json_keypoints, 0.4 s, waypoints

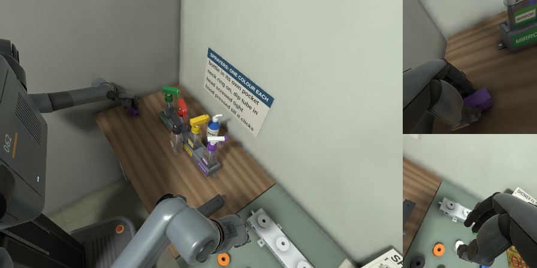R 496 -278 289, 0 0 -100, 100 0 0, 33, tips 17 22 123, 26 72 124, 6 71 124, -15 71 121. L 374 535 24, 10 -18 -98, -88 -47 0, 18, tips 17 -28 123, 25 -63 125, 6 -62 125, -14 -62 120. Base. Camera 327 -393 907, 30 57 -77, 93 -37 9
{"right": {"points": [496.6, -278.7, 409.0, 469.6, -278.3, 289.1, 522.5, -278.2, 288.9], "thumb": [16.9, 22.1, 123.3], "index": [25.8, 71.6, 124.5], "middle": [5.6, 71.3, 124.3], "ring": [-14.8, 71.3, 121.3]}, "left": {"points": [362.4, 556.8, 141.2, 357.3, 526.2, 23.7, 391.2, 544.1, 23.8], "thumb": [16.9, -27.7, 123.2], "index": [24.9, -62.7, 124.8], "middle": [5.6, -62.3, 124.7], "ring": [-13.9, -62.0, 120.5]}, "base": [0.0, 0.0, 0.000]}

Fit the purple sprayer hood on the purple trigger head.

{"right": {"points": [496.7, -278.8, 409.0, 469.7, -278.4, 289.1, 522.5, -278.3, 288.8], "thumb": [17.0, 21.8, 123.3], "index": [25.8, 71.7, 124.5], "middle": [5.6, 71.0, 124.2], "ring": [-14.9, 71.1, 121.2]}, "left": {"points": [362.8, 553.3, 199.9, 366.0, 526.4, 82.4, 386.1, 538.5, 82.5], "thumb": [21.0, -63.9, 107.1], "index": [23.0, -40.1, 115.6], "middle": [5.6, -49.8, 119.5], "ring": [-14.0, -57.5, 119.0]}, "base": [0.1, 0.0, 0.000]}
